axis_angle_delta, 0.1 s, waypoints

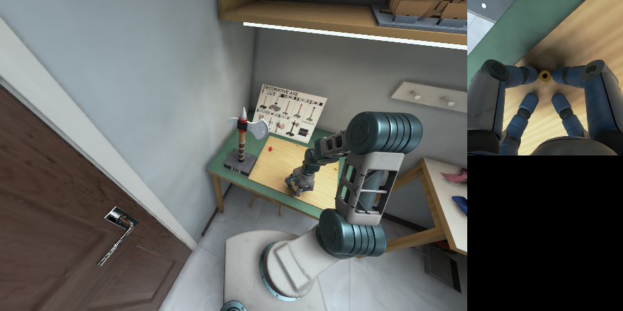R 417 -172 25, 0 0 -100, 93 -38 0, 35, tips 0 -27 157, 26 0 157, 0 27 157, -27 0 157. Base. Camera 17 163 773, 64 0 -77, 0 -100 0

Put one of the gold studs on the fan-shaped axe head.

position: -0.1 -0.1 0.0; rotation: -0.62 0.78 -0.01 0.1; gripper: 3.1; thumb: 0.0 0.1 0.0; index: -0.3 0.0 0.0; middle: 0.0 -0.3 0.0; ring: 0.3 0.0 0.0
base: 0.0 0.0 0.0
